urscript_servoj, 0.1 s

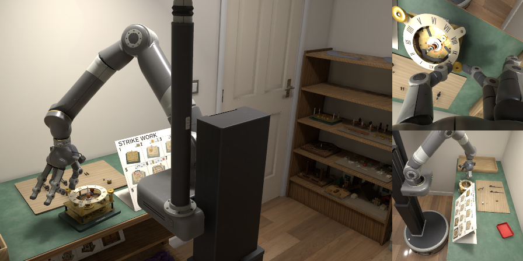R joints -4 36 33 111 -41 49 -67, 494 265 146, 0 0 -100, -32 95 0, 20, tips 0 -23 176, 30 111 168, 0 20 178, -30 121 160. Torso joints 850. Base. Camera -746 699 842, 71 -61 -35, -65 -76 3
servoj([-0.0720, 0.6222, 0.5826, 1.9311, -0.7178, 0.8518, -1.1734])
rq_move(221)
set_thumb([0.000, -0.023, 0.176])
set_index([0.030, 0.111, 0.168])
set_middle([0.000, 0.020, 0.178])
set_ring([-0.030, 0.121, 0.160])
set_torso([0.850])
set_base([0.000, 0.000, 0.0000])

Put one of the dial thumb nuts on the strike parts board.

servoj([-0.1468, 0.6470, 0.4854, 1.8407, -0.6488, 0.8788, -0.8583])
rq_move(246)
set_thumb([0.000, -0.015, 0.173])
set_index([0.030, 0.113, 0.167])
set_middle([0.000, 0.010, 0.174])
set_ring([-0.030, 0.122, 0.160])
set_base([0.000, 0.000, 0.0003])
